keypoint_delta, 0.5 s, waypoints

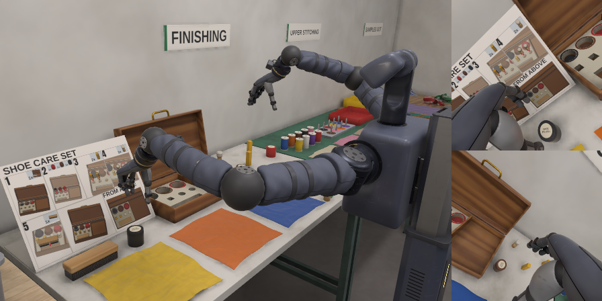R 151 341 1532, 0 100 0, -74 0 67, 96, tips 15 -12 123, 21 106 124, 4 106 125, -13 107 122, -28 104 102. L -243 520 1080, 0 100 0, 74 0 -67, 70, tips 15 -4 124, 24 -89 126, 6 -90 125, -10 -40 66, -22 -39 60. Base. Camera 680, 1 33 94, 100 -3 0

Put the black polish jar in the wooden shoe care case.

R500500500 L490583491502501498495500504t500500500i500500500m500499500r500500500l500501499
